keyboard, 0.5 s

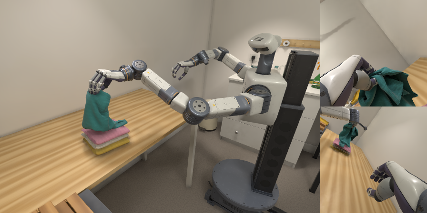R 118 328 1177, -46 88 -14, -83 -48 -27, 27, tips 15 26 124, 21 67 125, 4 68 126, -12 68 122, -27 70 109. L -280 261 712, -57 71 -41, 58 70 41, 3, tips 15 -36 125, 21 -55 127, 3 -53 126, -12 -48 121, -28 -49 109. Base. Camera 1315, 0 42 91, 100 -1 0

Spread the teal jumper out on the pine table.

R> x1 L> a14 f1 s10 q2 x3
